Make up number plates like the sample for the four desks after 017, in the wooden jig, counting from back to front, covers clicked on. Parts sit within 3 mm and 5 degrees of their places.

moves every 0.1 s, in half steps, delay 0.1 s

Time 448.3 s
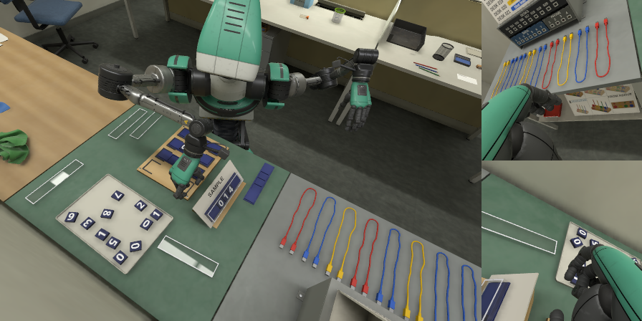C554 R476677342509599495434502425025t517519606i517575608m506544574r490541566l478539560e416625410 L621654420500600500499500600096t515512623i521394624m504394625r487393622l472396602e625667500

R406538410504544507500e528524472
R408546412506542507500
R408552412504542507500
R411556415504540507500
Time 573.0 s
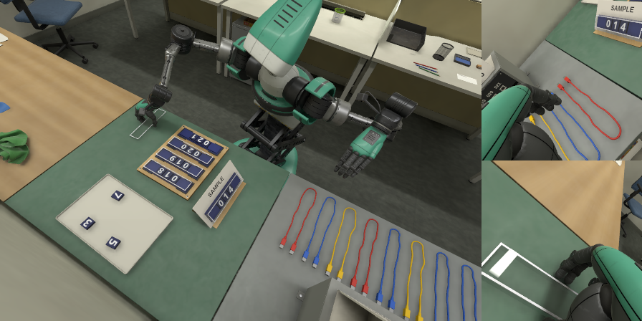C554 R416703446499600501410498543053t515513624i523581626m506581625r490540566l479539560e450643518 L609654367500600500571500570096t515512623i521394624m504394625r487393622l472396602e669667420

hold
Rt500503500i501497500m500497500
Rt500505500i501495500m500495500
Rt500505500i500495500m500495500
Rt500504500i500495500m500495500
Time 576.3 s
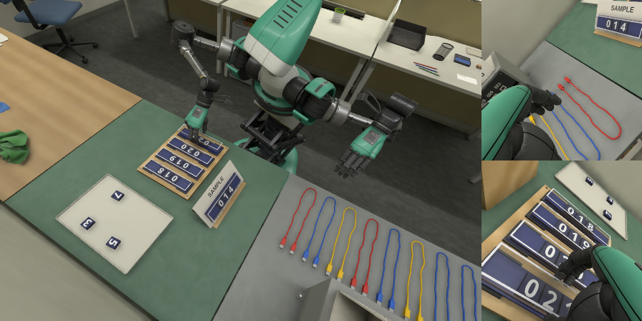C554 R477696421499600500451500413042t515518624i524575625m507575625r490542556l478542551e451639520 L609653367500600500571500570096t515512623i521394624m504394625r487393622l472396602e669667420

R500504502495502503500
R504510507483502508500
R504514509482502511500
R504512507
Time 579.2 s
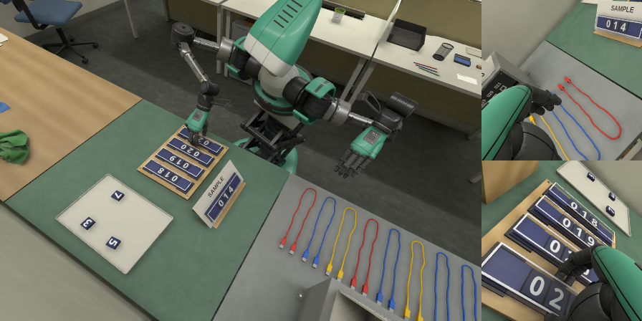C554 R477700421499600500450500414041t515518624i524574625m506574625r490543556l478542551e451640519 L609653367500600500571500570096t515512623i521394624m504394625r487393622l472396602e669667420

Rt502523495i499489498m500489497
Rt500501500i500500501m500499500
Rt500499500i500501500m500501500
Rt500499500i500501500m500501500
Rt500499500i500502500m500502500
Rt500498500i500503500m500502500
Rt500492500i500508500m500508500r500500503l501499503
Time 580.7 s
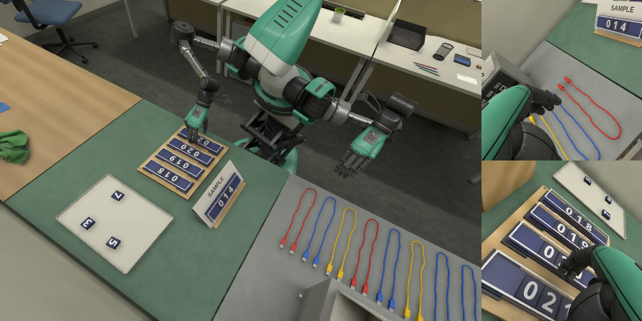C554 R477694421499600500450500414058t515510624i524583626m506584625r490541565l478540558e451639519 L609654367500600500571500570096t515512623i521394624m504394625r487393622l472396602e669667420

R501392520e514462523
R501388539l501500501e513468542
R501400564e511482561
R500430584e511498578
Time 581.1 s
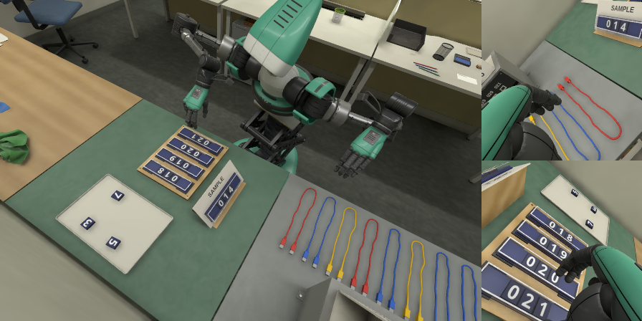C554 R477673426499600500449499414058t515510624i524583626m506583625r490541566l479539559e454632524 L609654366500600500571500570096t515512623i521394624m504394625r487393622l472396602e669667420

R500466593
R500496582
R500512560
R500514535
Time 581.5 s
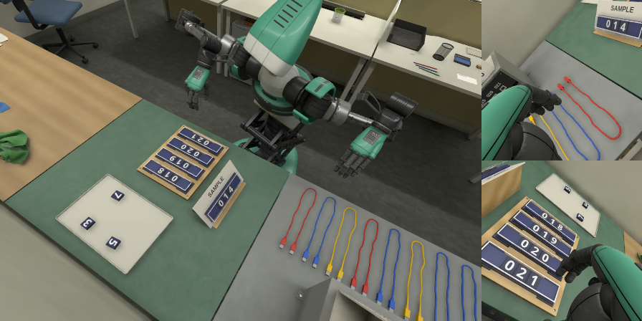C554 R477667443499600500449499414058t515510624i524583626m506583625r490541566l479539559e456634540 L609653367500600500571500570096t515512623i521394624m504394625r487393622l472396602e669667420

hold
hold
hold
hold
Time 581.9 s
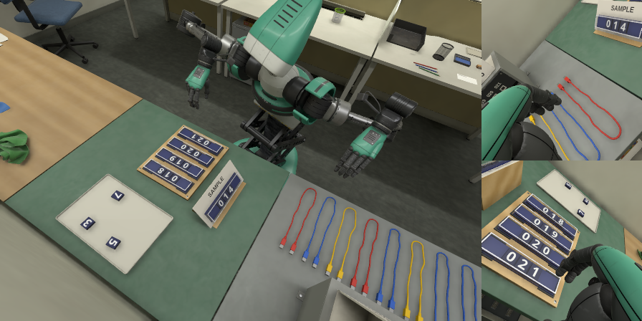C554 R477668446500600500449500414058t515510624i524583626m506583625r490541566l479539559e456637545 L609654367500600500571500570096t515512623i521394624m504394625r487393622l472396602e669667420

hold
hold
hold
hold
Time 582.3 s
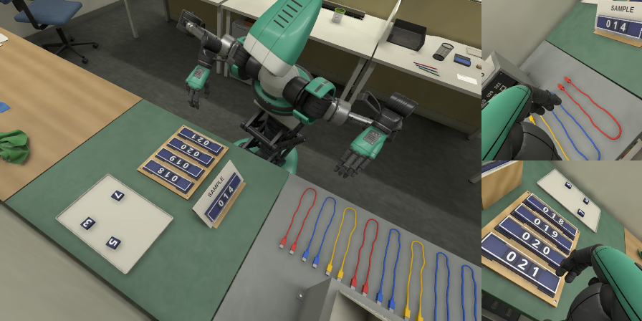C554 R477668446500600500449500414058t515510624i524583626m506583625r490541566l479539559e456637544 L609653367500600500571500570096t515512623i521394624m504394625r487393622l472396602e669667420

hold
hold
hold
hold
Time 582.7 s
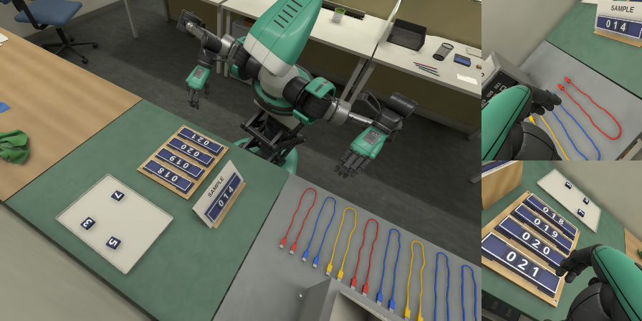C554 R477668446500600500449500414058t515510624i524583626m506583625r490541566l479539559e456637544 L609654367500600500571500570096t515512623i521394624m504394625r487393622l472396602e669667420

done
